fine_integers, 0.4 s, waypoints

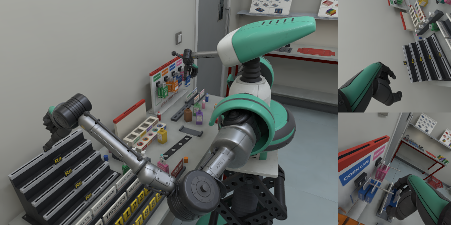R 437 -656 1012, 19 -5 -98, -20 -98 1, 47, tips 15 14 124, 21 75 126, 4 76 126, -12 69 122, -28 71 109. L 536 452 1250, 64 27 -72, -38 92 1, 24, tips 15 -20 124, 15 -74 126, 6 -43 74, -10 -40 66, -22 -39 59. Base. Camera 12 887 1675, 30 -81 -51, -94 -33 -3
43716,-65566,101229,30802,-3122,2984,4694,1535,1364,12410,2134,7532,12578,391,7584,12559,-1239,6899,12182,-2766,7119,10886,53567,45214,124991,-4600,23380,1937,2372,1455,-2002,12415,1488,-7406,12572,631,-4341,7383,-985,-4020,6609,-2150,-3871,5930,0,0,0

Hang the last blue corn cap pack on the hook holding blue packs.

46769,-66342,100791,30783,-2782,2553,3304,1613,2583,12256,2102,6812,12505,397,7077,12438,-1242,6934,12185,-2760,7105,10885,53599,45234,124987,-4601,23385,1936,2402,1468,-1990,12415,1528,-7385,12497,628,-4405,7352,-993,-4046,6551,-2128,-3859,5928,-21,-22,0
